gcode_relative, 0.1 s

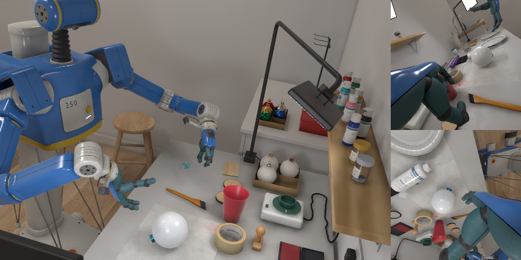R 599 -200 222, 74 63 -24, -44 19 -88, 96, tips 15 -37 106, 21 130 107, 4 130 108. L 584 173 131, 6 -35 -93, -70 66 -29, 30, tips 16 -16 109, 16 -78 109, 6 -44 74. Base. Camera 1113 -964 923, -40 79 -46, 86 50 11

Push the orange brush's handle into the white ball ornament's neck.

T1 G91 G1 X0.8 Y2.7 Z-5.7 A1.4 B5.7 C-2.5 S96.0
T2 G91 G1 X5.4 Y-5.7 Z-7.0 A2.1 B-0.3 C-4.0 S26.5
T2 M100 (thumb) -0.1 -3.3 2.5
T2 M100 (index) 0.7 3.9 0.2
T2 M100 (middle) 0.0 0.0 -2.2
